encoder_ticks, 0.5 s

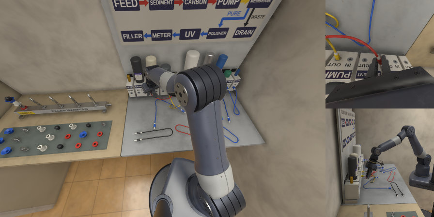R joints -49 45 67 3 47 -8, 459 470 131, 20 29 -94, -82 57 0, 13. Torso joints 503. Base. Head 23 54. Camera 8 183 678, 54 23 -81, 39 -92 0
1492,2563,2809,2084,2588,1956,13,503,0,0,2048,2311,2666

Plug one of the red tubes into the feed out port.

1339,2712,2577,1915,2698,2428,0,503,0,0,2048,2309,2665
